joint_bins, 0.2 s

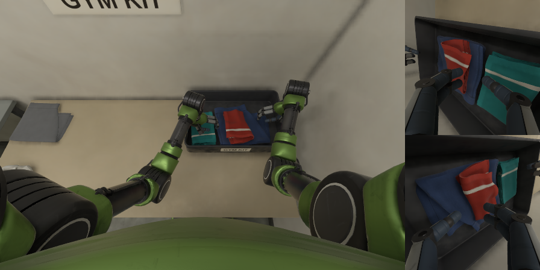R joints 18 19 85 -8 -102 -104, 563 -319 153, 6 53 -85, 9 84 53, 40, tips 0 -29 145, 12 28 147, -12 28 147. L joints -23 14 88 -1 -106 -58, 518 -48 137, 6 -61 -79, -14 78 -61, 34, tips 0 26 145, 12 -25 147, -12 -25 147. Torso joints 733. Base. Head 0 64. Camera 96 -2 918, 44 0 -90, 0 -100 0

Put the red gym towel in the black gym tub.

128 128 128 128 128 128 81 128 128 128 128 128 128 128 128 128 125 139 105 129 136 124 69 128 128 128 128 128 128 128 128 128 128 128 128 128 128 128
